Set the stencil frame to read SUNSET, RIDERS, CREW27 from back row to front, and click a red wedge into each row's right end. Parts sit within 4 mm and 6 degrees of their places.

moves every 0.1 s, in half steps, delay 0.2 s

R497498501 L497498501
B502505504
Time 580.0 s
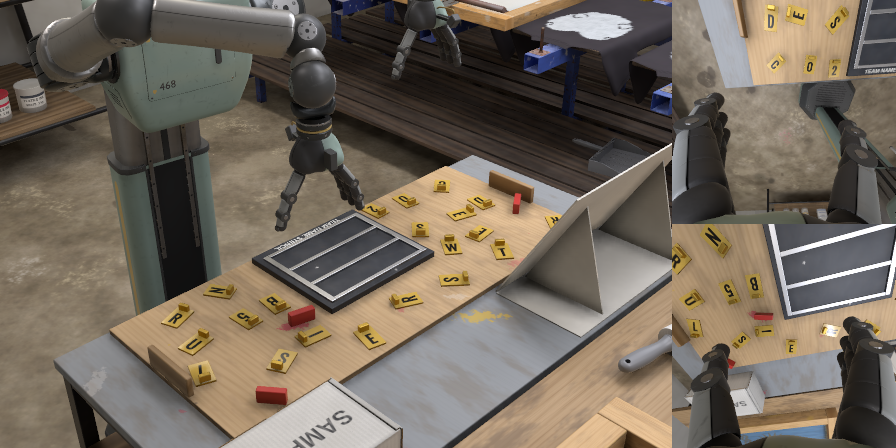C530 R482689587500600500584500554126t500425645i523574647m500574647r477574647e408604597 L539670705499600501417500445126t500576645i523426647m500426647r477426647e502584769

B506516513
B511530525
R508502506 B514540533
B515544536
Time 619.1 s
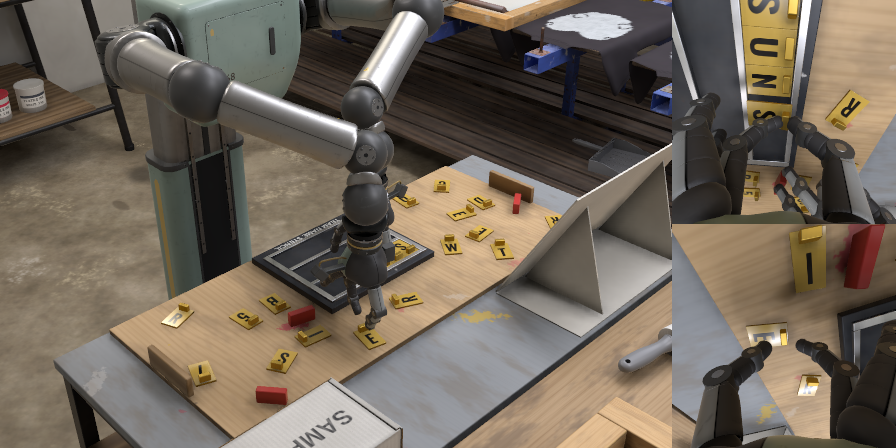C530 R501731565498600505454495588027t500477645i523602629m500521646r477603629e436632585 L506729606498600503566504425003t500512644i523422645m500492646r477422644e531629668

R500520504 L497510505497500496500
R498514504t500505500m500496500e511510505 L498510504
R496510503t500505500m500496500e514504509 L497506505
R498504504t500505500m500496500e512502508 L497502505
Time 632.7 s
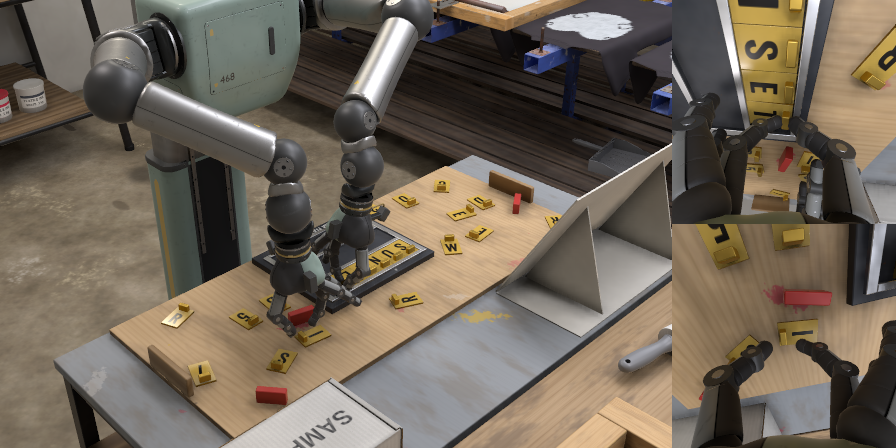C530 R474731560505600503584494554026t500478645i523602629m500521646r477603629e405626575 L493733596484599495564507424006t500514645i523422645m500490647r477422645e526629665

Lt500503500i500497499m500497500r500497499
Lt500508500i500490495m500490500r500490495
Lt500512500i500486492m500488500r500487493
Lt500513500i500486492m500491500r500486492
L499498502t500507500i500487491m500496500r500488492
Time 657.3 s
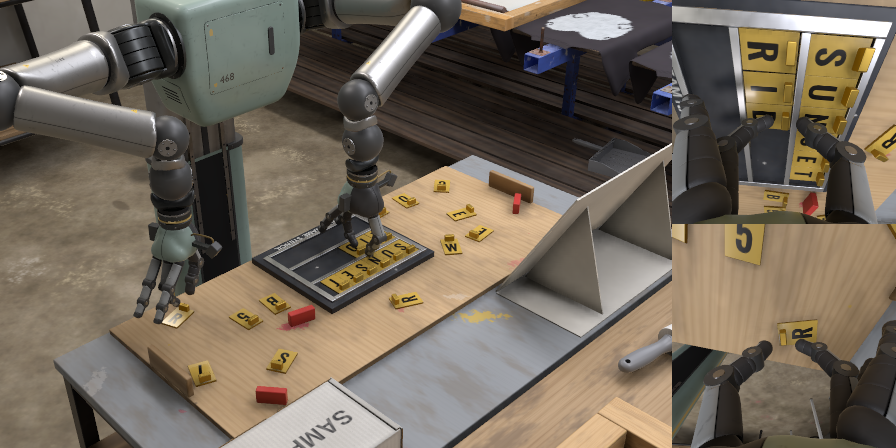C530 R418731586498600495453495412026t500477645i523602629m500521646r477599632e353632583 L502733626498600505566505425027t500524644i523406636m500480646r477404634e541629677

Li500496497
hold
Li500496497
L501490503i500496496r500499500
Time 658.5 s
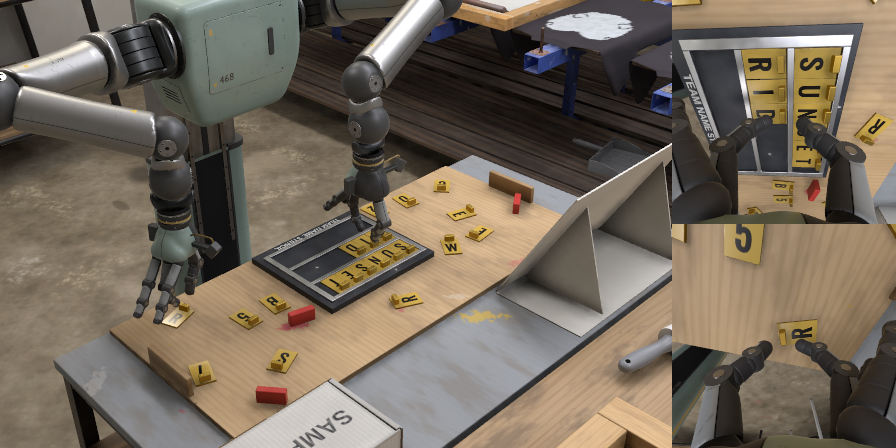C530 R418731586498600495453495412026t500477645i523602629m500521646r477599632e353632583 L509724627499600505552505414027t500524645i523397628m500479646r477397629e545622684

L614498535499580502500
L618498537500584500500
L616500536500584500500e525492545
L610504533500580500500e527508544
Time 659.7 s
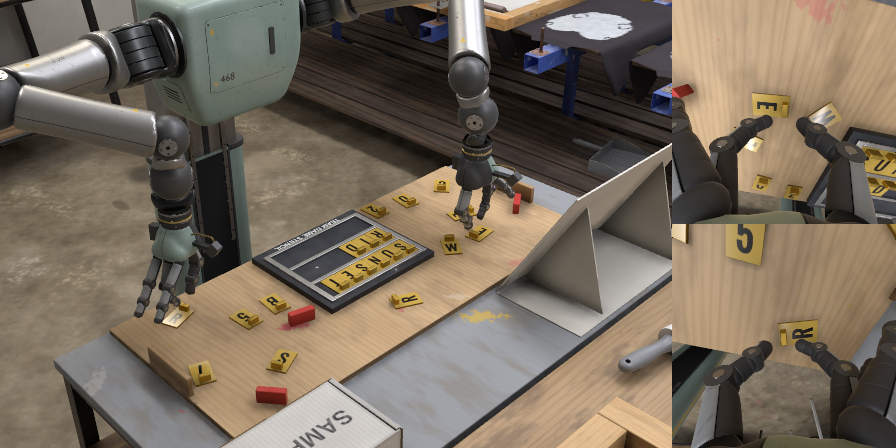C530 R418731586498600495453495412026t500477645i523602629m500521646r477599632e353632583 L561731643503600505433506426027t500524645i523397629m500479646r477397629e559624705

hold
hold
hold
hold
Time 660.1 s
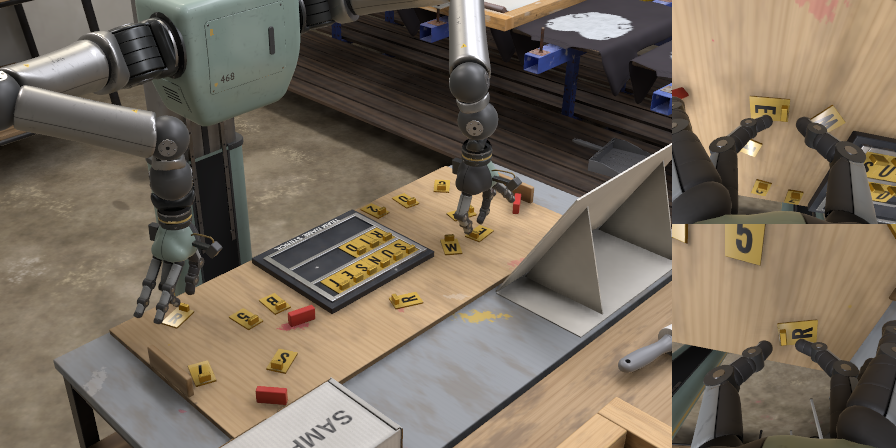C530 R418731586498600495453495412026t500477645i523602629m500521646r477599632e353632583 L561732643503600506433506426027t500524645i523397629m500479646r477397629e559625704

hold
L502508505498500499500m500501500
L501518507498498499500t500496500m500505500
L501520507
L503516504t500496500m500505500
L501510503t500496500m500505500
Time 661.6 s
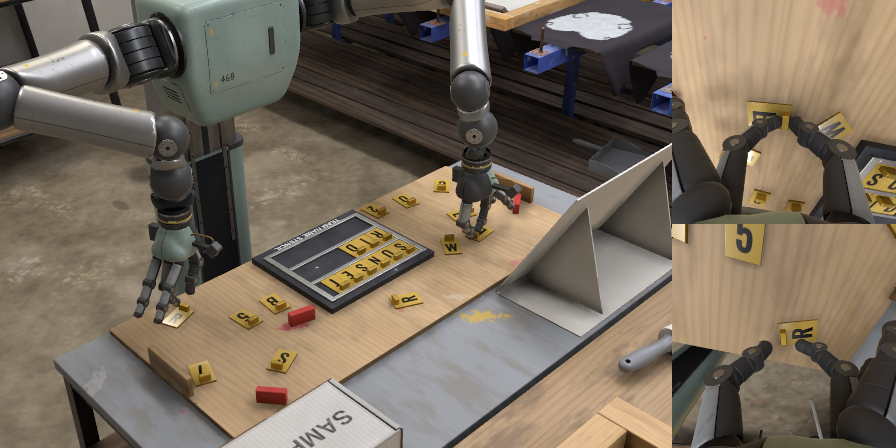C530 R418731586498600495453495412026t500477645i523602629m500521646r477599632e353632583 L561737643504600505434506425007t500515645i523397629m500491647r477397629e559627704

L499458502i500506505m500528483r500506505
L495448502498498499500i500506505r500506505
L483450498500490500500i500506505r500506505
L467458491500480500500i500507505r500507505
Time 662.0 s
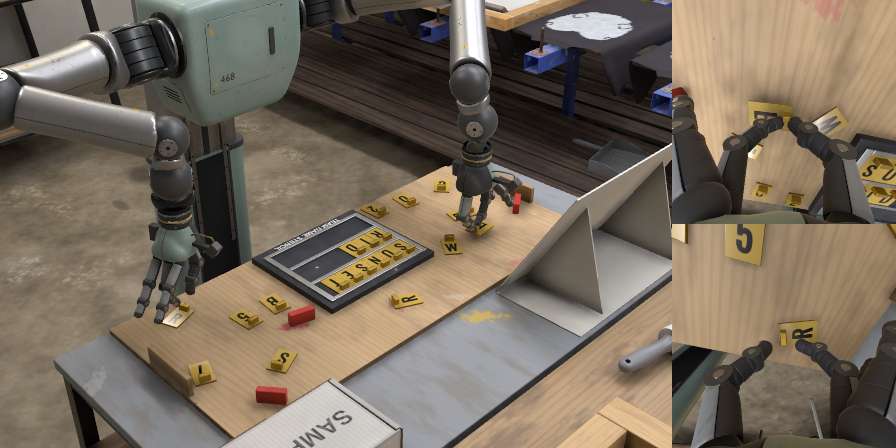C530 R418731586498600495453495412026t500477645i523602629m500521646r477599632e353632583 L561731643504600505434506425003t500513644i523403634m500493646r477404635e559623706

L442476478500464500500
R499500502 L414490467499446502500
L393498464499434502500i500503502r500503502
L376498458499424502500e467504435
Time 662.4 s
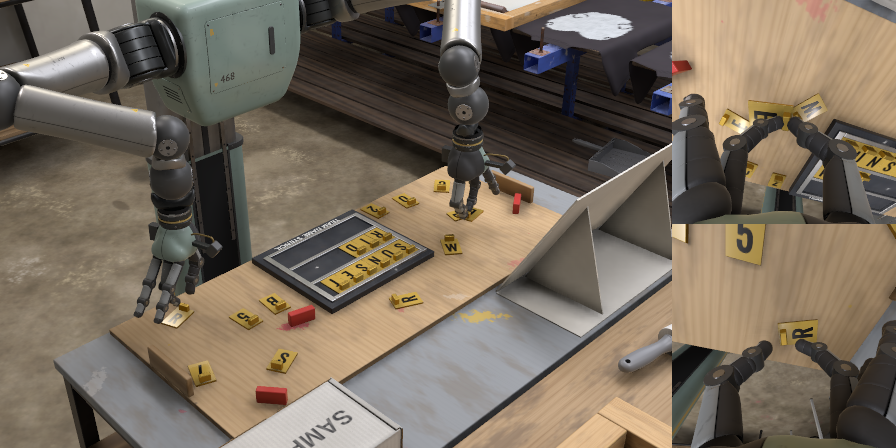C530 R418731586498600495453495412026t500477645i523602629m500521646r477599632e353632583 L552724640503600505452506413003t500513644i523411640m500493646r477411640e557622702

L372498456500420500500e457496428
L372498456498420499500e452504426
L373504459498420499500e446504427
L380506460499422502500e444510431
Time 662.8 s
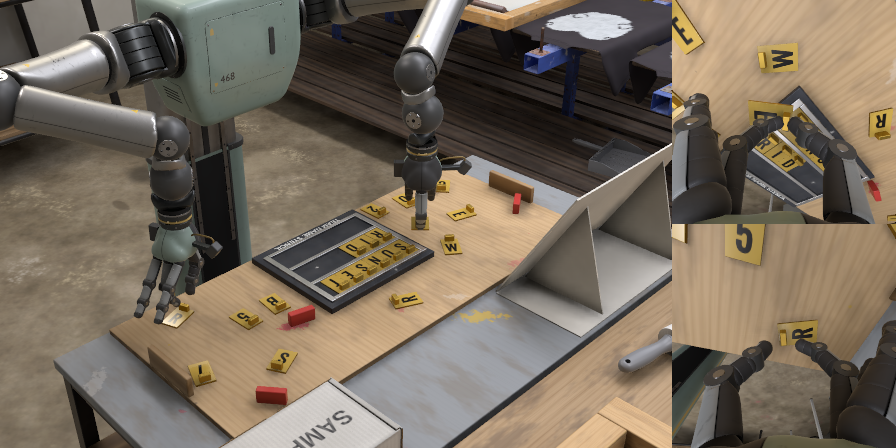C530 R418731586498600495453495412026t500477645i523602629m500521646r477599632e353632583 L525724630501600505506505400003t500513644i523413641m500493646r477413641e549623687

L401510466499436502500
L419516474500448500500
L451516485498466499500
L474516494497482501500
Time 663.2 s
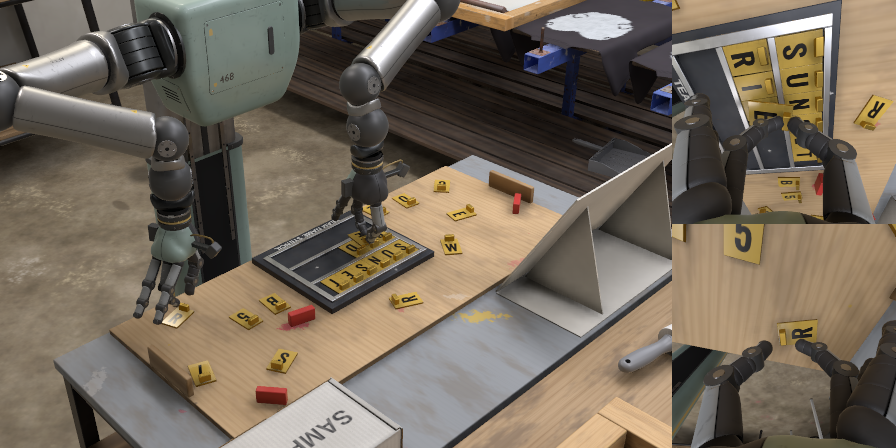C530 R418731586498600495453495412026t500477645i523602629m500521646r477599632e353632582 L501726621499600504556504417003t500513644i523413641m500493646r477413641e538627674

L492510498
L498508504500498500500
hold
L499500502
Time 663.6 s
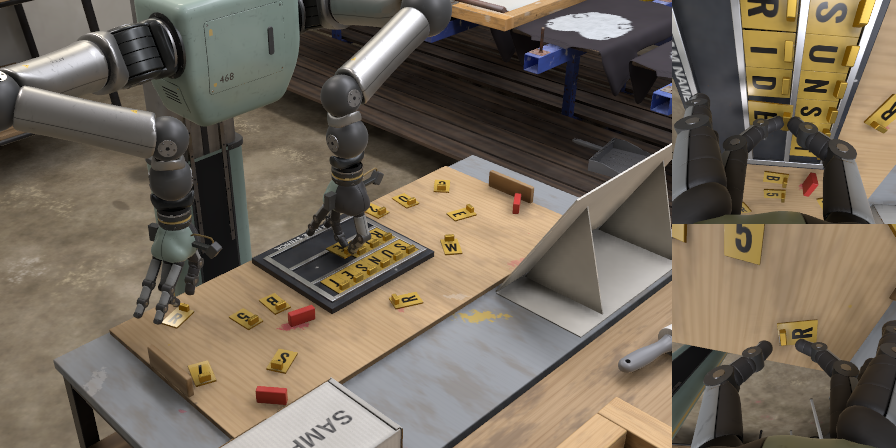C530 R418731586498600495453495412026t500477645i523602629m500521646r477599632e353632582 L495729619499600503566503425003t500513643i523413641m500493646r477413641e536630672

L499498502
hold
hold
R499508502t500504500m500497500 L498502504
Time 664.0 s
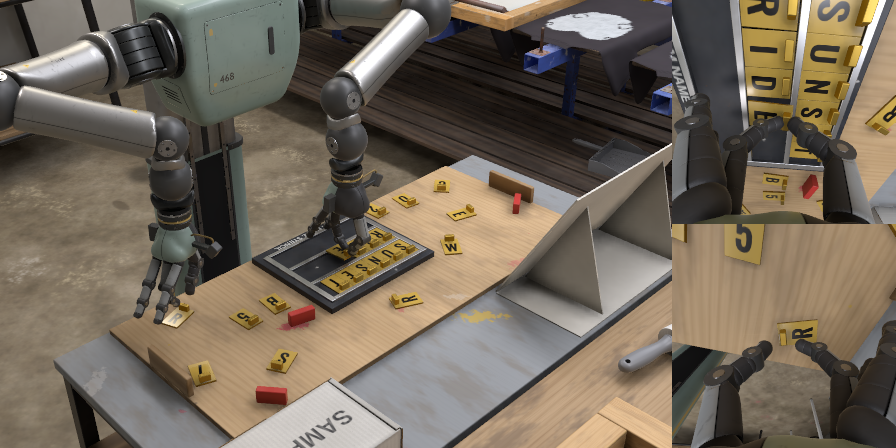C530 R418731586498600495453495412026t500477645i523602629m500521646r477599632e353632582 L495730619499600504566503425003t500513643i523413641m500493646r477413641e536630672

R496520503t500505500m500495500 L496506505499500502500
R498522504t500505500 L496510503
R498516504t500505500m500495500e499514497 L498510504
R499510502t500505500m500495500e501516498 L497506505
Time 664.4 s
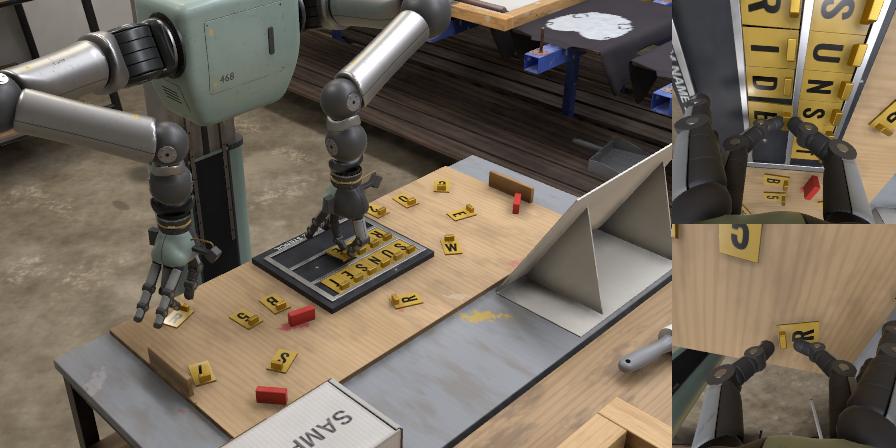C530 R418735586498600495453495412019t500481645i523602629m500517646r477599632e353633582 L495731619498600503566504425003t500513643i523413641m500493646r477413641e536631672

R501504503t500505500m500495500e496510498 L497502507
R501500503t500505500m500495500 L498502508
Rt500505500m500495500 L503502508503500504500
Rt500505500m500495500 L504502506505500504500
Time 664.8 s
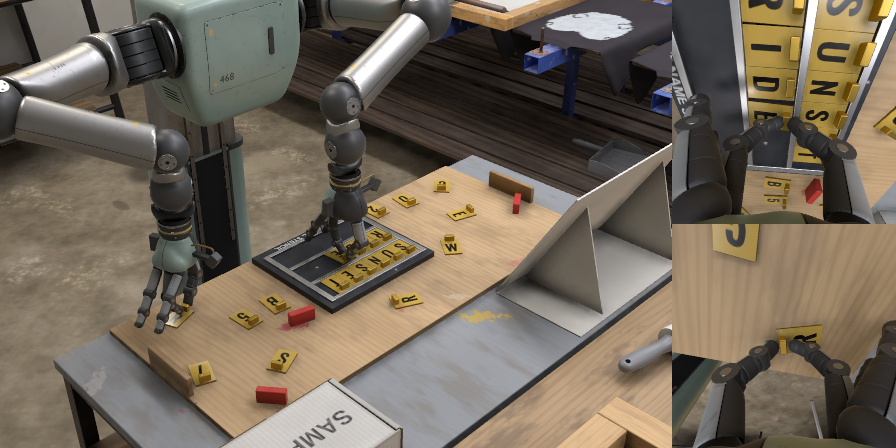C530 R418736586498600495453495412008t500486645i523602629m500512647r477599632e353636582 L494733619498600503566503425003t500513644i523413641m500493645r477413641e536632672

Rt500504498i500500501m500494497 L505502504
Rt500511495i500496504m500482491r500500499 L501500503502500501500
Rt500518490i500494505m500472483r500497502
Rt500520489i500492506m500470482r500495504
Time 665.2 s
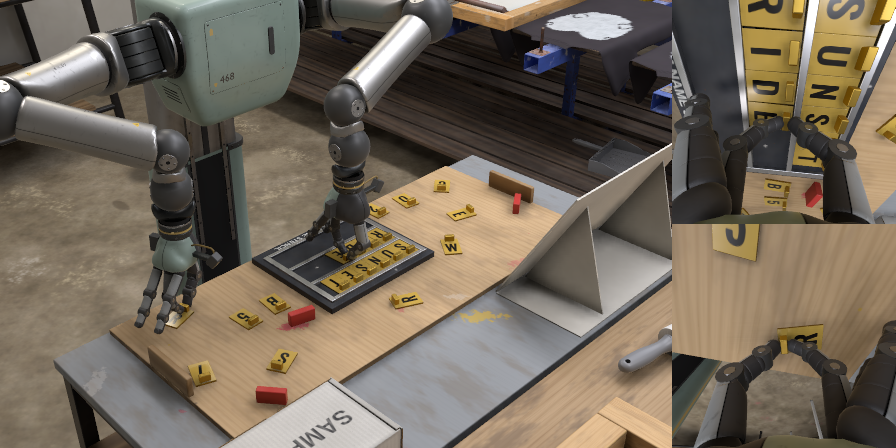C530 R418736586498600495453495412004t500488645i523602629m500510646r477599633e353636582 L495733620496600506566507425003t500513644i523413641m500493645r477413641e536633672

Ri500493505r500495503
R501496503i500493505r500497502 L500498504t500486494m500521489
R501486503i500493504r500498501 Lt500495498m500508497
R500472504i500493504 L502500505t500501500m500499500
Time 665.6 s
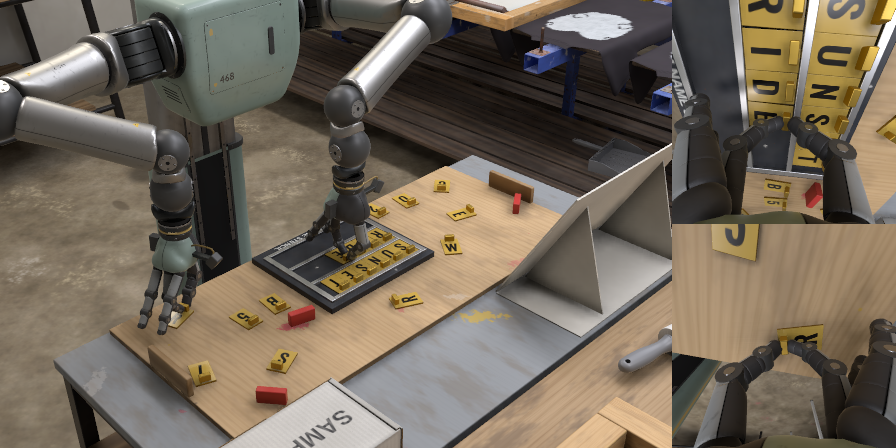C530 R418736586498600495453495412003t500489644i523593637m500510646r477589640e353636582 L495733620496600506566507425003t500513644i523413641m500493646r477413641e536633672

R500458504i500493504r500502499
R503450504500504500500i500493504
R514450507500512500500 Lt500500499m500499500
R530458512500522500500i500494503 L501496503t500502500m500497500
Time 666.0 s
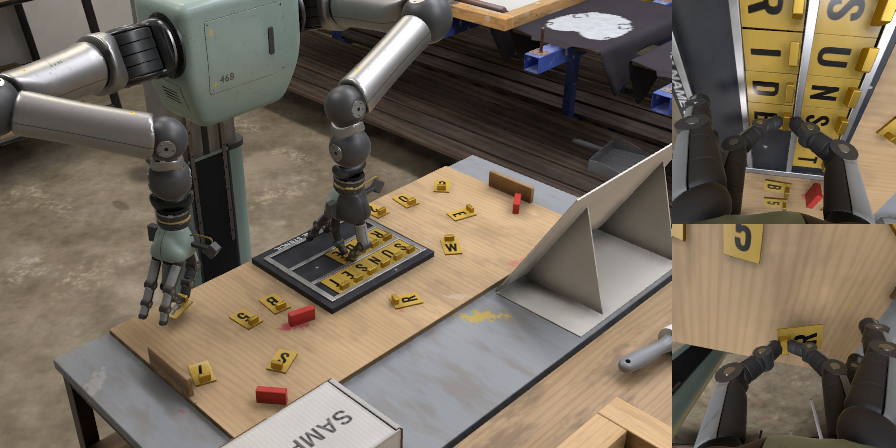C530 R418728586498600495452495412003t500490644i523585642m500510646r477587642e351634583 L495733620496600506566507425007t500516644i523413641m500491646r477413641e537633672

R554474522500540500500 L501490503t500507500i500495496m500491500r500495497
R576488530500558500500e596464466 L501480503t500510500i500492494m500489500r500492494
R597496538503574499500e622466468 L503470504t500508501i500488491r500492494
R607498541503584499500e630476474 L505464509500502500500t500504501i500489492m500495501r500492494e498464508
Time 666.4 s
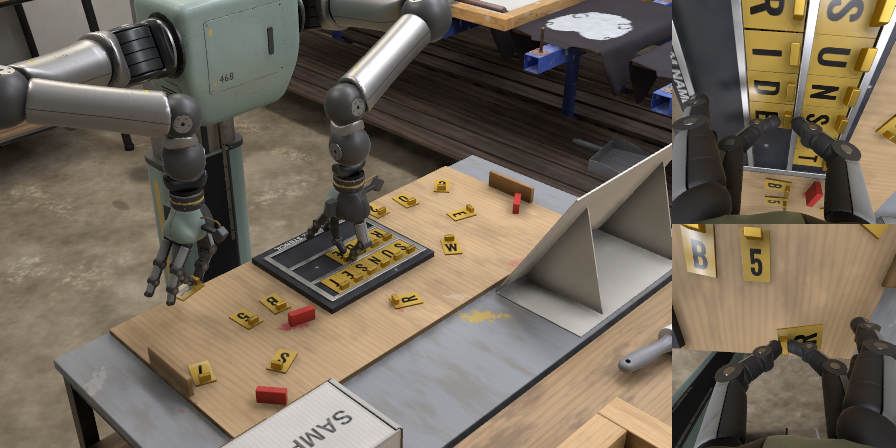C530 R429723590497600496429495430003t500490644i523579644m500510646r477588640e365627578 L495731620496600506566507425019t500521644i523410639m500484646r477410639e537631672

R612498543501590498500e632486484 L514466522500506500500t500500501i500492494r500491493e506452516
R612498545499590497500e631482496 L526470539500512500500t500498500i500495496r500493494e522460533
R613498546499592497500e627478508 L543482563500520500500m500499500e543474549
R614498544499590497500e617492514 L559492584500528500500e555482566
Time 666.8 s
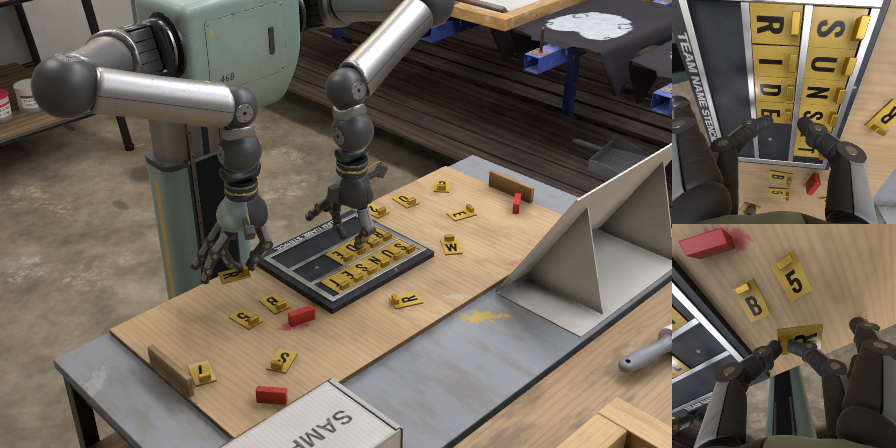C530 R453723598496600500401496487003t500490644i523579644m500510646r477588640e393622575 L498725624497600506562507422027t500524645i523399630m500479647r477399631e539623676

R611500542499588497500e608510516 L571498597500532500500r500497497e560482582
R603504541501584498500e595520519 L573500602500534500500
R588510534501572498500 L576498605500536500500
R568514529499558497500 L576498605502536501500
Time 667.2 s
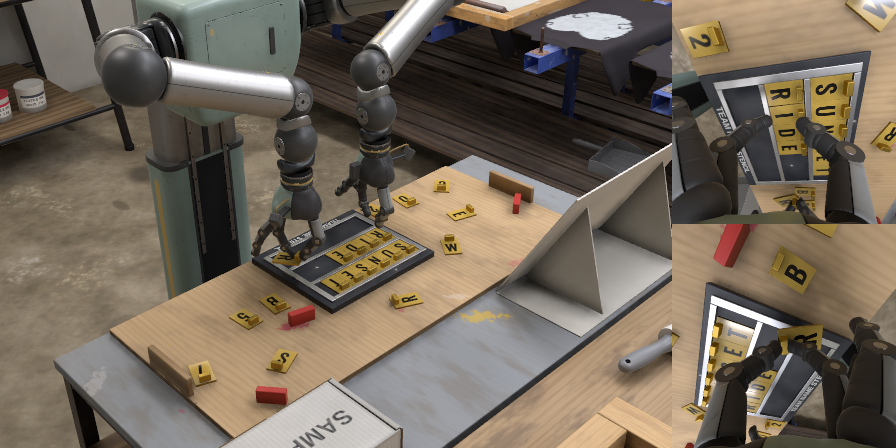C530 R477723607498600502414497551003t500490644i523579644m500510646r477588640e417623579 L513724644498600506543507410027t500523645i523398630m500479647r477400632e552619694

R542516518498538499500 L575498603503534499500
R520516510500520500500 L574498605501534498500
R505512503 L574498605500534500500
R500508500499502497500 L574498605501536498500
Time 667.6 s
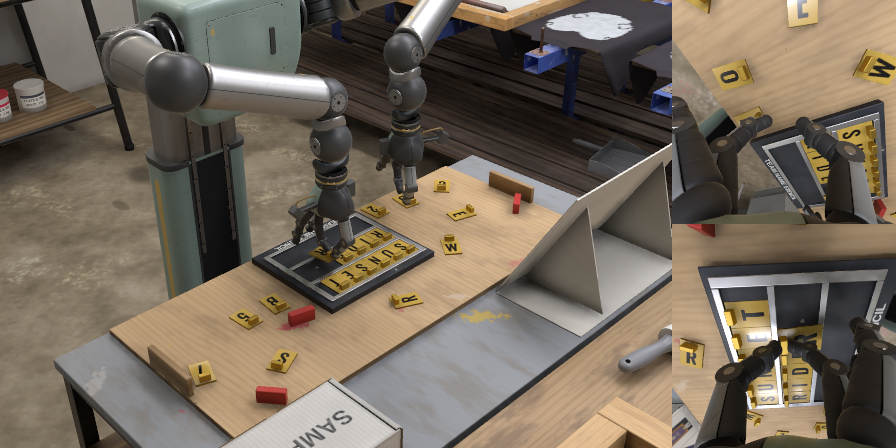C530 R488727612498600502434497575003t500490644i523579644m500510646r477588640e428627582 L530724667499600507517507402027t500523645i523398630m500479647r477400632e562618719

L570504598501534498500
L564510589501532498500
L549516568503524499500
L533522547503516499500
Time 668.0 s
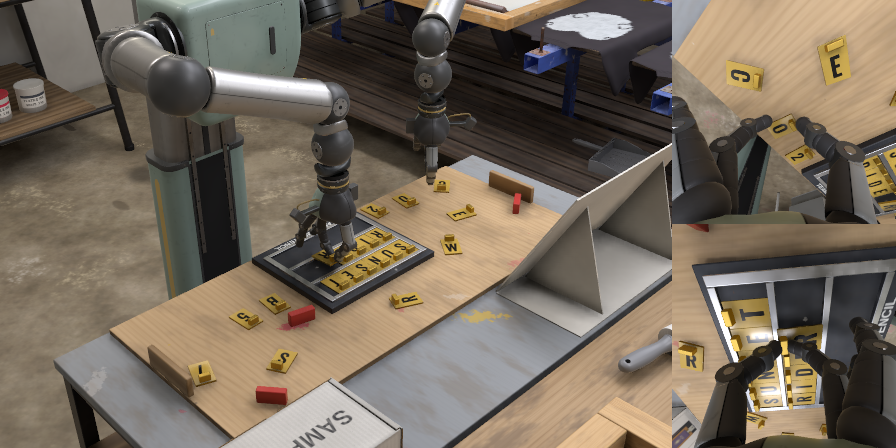C530 R489728612499600502434498575003t500490644i523579644m500510646r477588640e428628582 L545725689500600506492506401027t500523645i523398630m500479647r477400632e564623747

L516524526501508498500
L506524512501504498500
L501518503
L497512501500500500500
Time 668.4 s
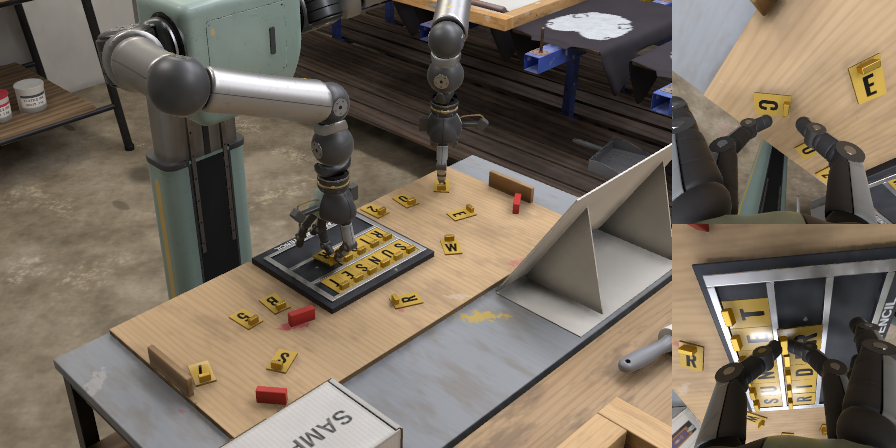C530 R489728612499600502434498575003t500490644i523579644m500510646r477588640e428628582 L550730695501600507483507402027t500523645i523398630m500479647r477400632e564627754

hold
L497500501
hold
hold
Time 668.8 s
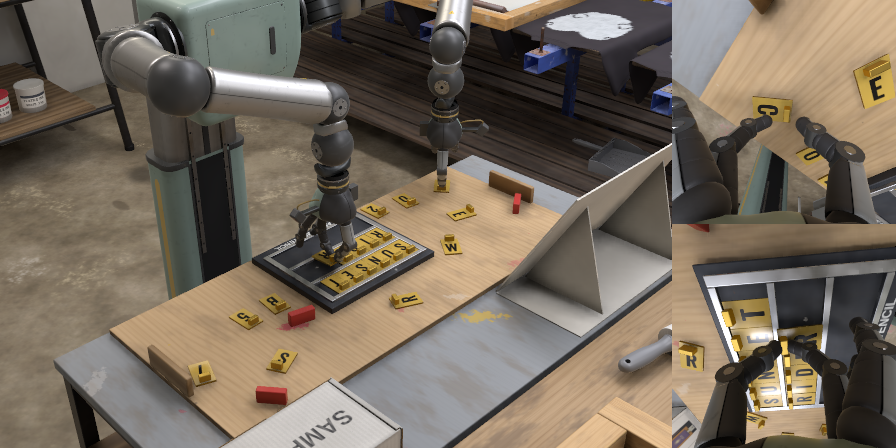C530 R489728612499600502434498575003t500490644i523579644m500510646r477588640e428628582 L550732696501600507483507402027t500523645i523398630m500479647r477400632e564628754

hold
hold
R494500499 L495496497
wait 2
L496498500
hold
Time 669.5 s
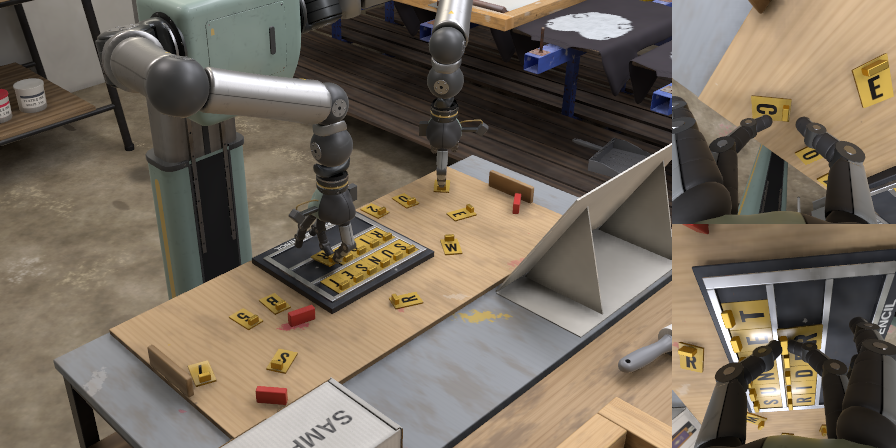C530 R488728611499600502434498575003t500490644i523579644m500510646r477588640e428628582 L550732695501600507484507402027t500523645i523398630m500479647r477400632e565628753

hold
R497500501
R497506501496502500500t500518491i500498501m500469482
R497508501
R497508501
R495506502
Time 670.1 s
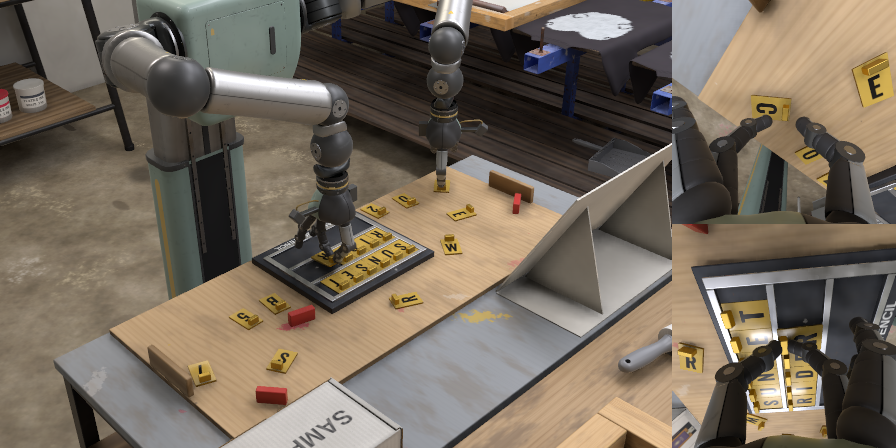C530 R488729612499600500435499576003t500490644i523578645m500510646r477588640e429629582 L550732695501600507483507402027t500523645i523398630m500479647r477400632e565628753

R494504504
R496502505502500501500
R499502506504500502500
R501502503504500502500
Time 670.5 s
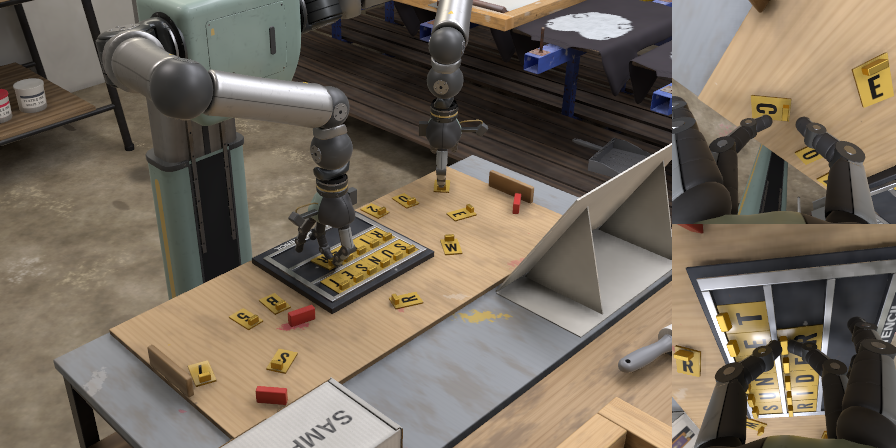C530 R488731612499600500435499576003t500490644i523577645m500510646r477588640e429630582 L550732695501600507483507402027t500523645i523398630m500479647r477400632e565628753

R501502503504500502500
R499502502504500502500
hold
R497498501
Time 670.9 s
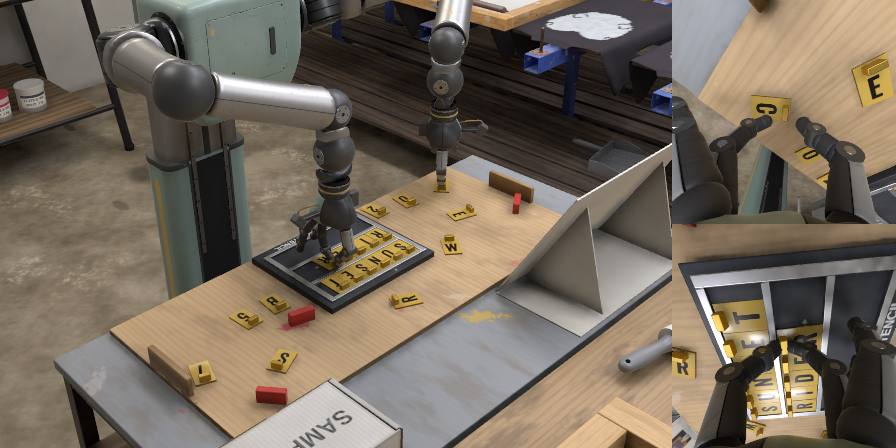C530 R489732613497600503435496576003t500489644i523577645m500510646r477588640e430631582 L550732695501600507483507402027t500523645i523398630m500479647r477400632e565628753

hold
Rt500516492m500473485
Rt500507497m500488495
R499500502t500499500m500500501
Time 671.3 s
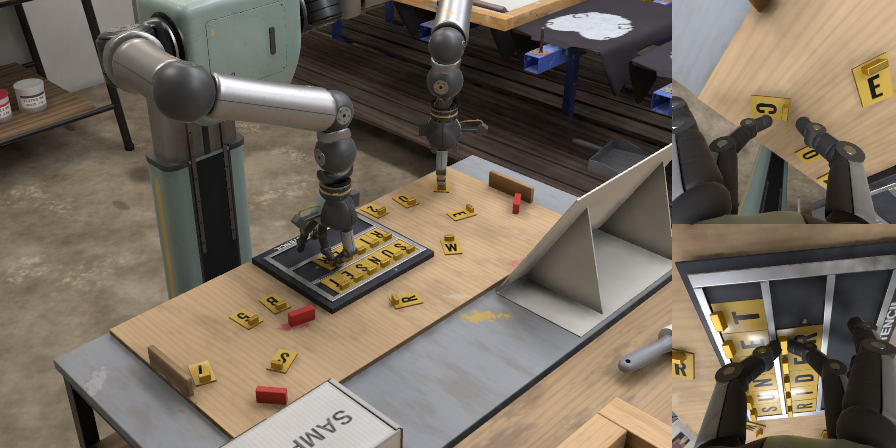C530 R489732613497600503435496576003t500489644i523577645m500510646r477588640e430631582 L550732695501600507483507402027t500523645i523398630m500479647r477400632e565628753

Rm500501500
hold
R497498501t500500499m500500499
Rt500498499m500502499
Rt500494500i500506497m500506500r500503498
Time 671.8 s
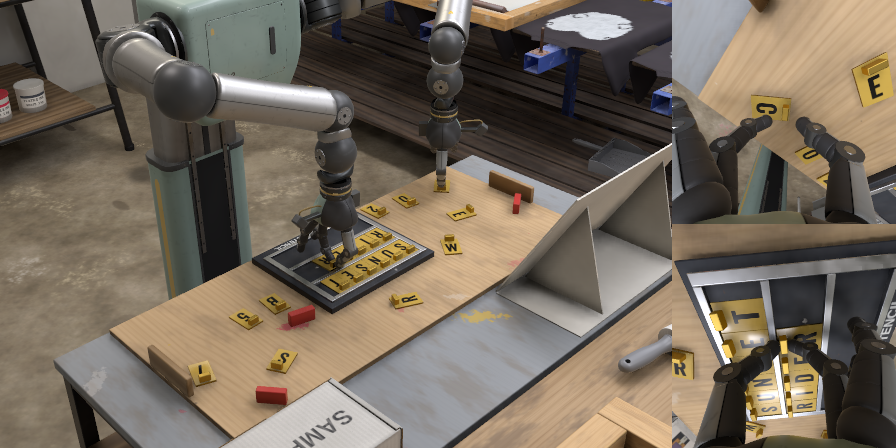C530 R489732613497600503435496576007t500487645i523577645m500512647r477588640e430631582 L550732695501600507483507402027t500523645i523398630m500479647r477400632e565628753

Rt500489500i500515492m500510500r500506496
Ri500517491m500508500
Rt500495500i500516490r500509492
Ri500511492
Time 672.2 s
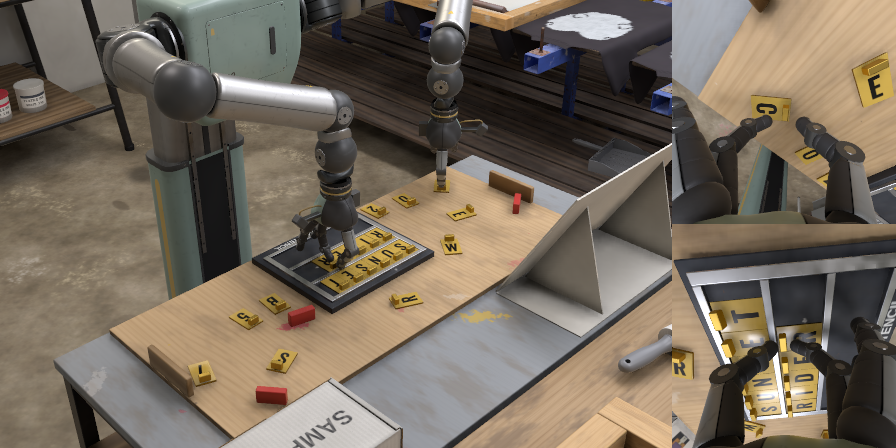C530 R489732613497600503435496576020t500480644i523587641m500518646r477592638e430631582 L550732695501600507483507402027t500523645i523398630m500479647r477400632e565628753

Ri500507494r500507494
Ri500505496r500506495
Rr500506495
Rr500506495
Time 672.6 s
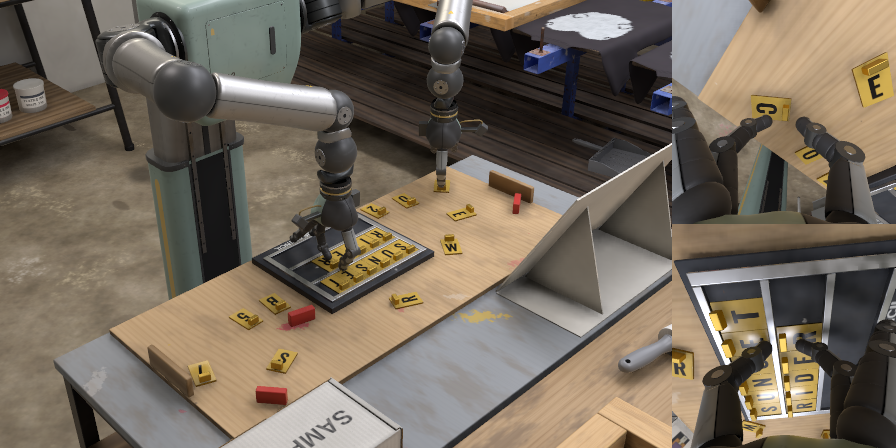C530 R489732613497600503435496576026t500477644i523600632m500521646r477596635e430631582 L550732695501600507483507402027t500523645i523398630m500479647r477400632e565628753

Rr500504496
R497492501r500504496
R497482501r500502498
R496472498
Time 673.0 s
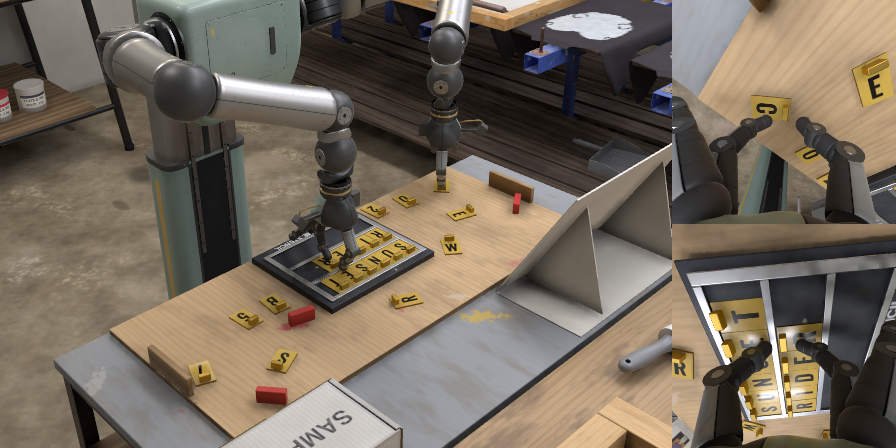C530 R489732613497600503435495576026t500477644i523602630m500521646r477600631e430631582 L550732695501600507483507402027t500523645i523398630m500479647r477400632e565628753

R495466496500502500500e497466505
R491464482500508500500e490452506
R483468465500514500500
R474482439500526500500
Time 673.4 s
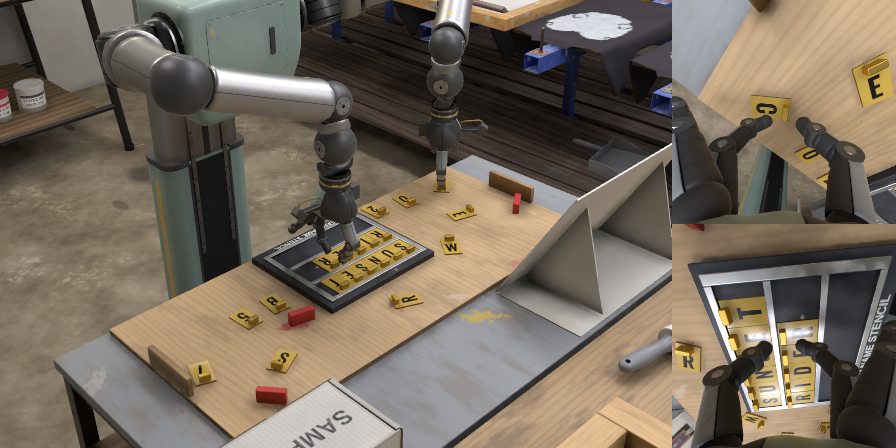C530 R488726612497600503436496577026t500477644i523602629m500521646r477602629e428623583 L550732695501600507483507402027t500523645i523398630m500479647r477400632e565628753

R466492415500538500500
R459498396500544500500
R456500388500548500500
R455500387500550500500e447506486
